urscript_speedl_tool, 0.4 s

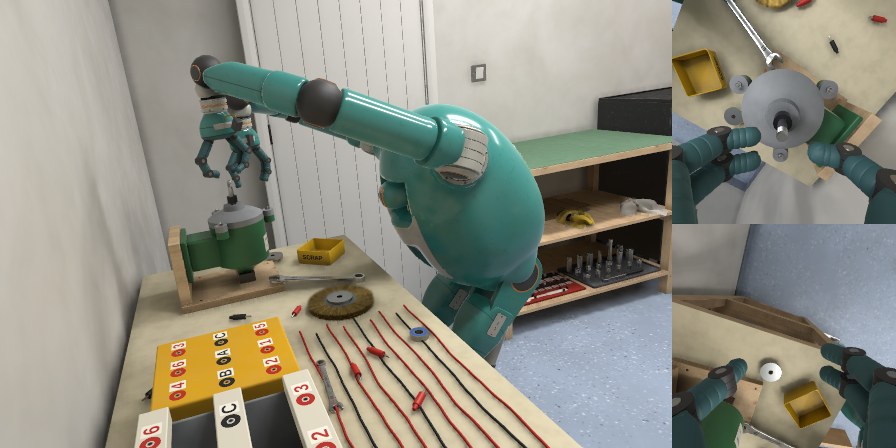R -282 267 1410, 1 100 1, 78 -1 62, 68, tips 0 -43 145, 12 42 147, -12 41 146. L -281 200 1133, 1 100 0, -68 0 -73, 38, tips 0 28 130, 12 -27 131, -12 -27 131. Base. Camera 1282, -3 29 96, 99 12 0

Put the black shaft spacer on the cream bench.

speedl(in_tool([0.000, 0.000, 0.000, 0.00, 0.00, 0.00]), a=5) # right
rq_move(118) # right
set_thumb([0.000, 0.000, 0.000]) # right
set_index([0.000, 0.000, 0.000]) # right
set_middle([0.000, 0.000, 0.000]) # right
speedl(in_tool([0.001, 0.001, 0.080, 0.01, -0.02, -0.02]), a=5) # left
rq_move(178) # left
set_thumb([0.000, 0.000, 0.000]) # left
set_index([0.000, 0.000, 0.000]) # left
set_middle([0.000, 0.000, 0.000]) # left
set_base([0.000, 0.000, 0.000])
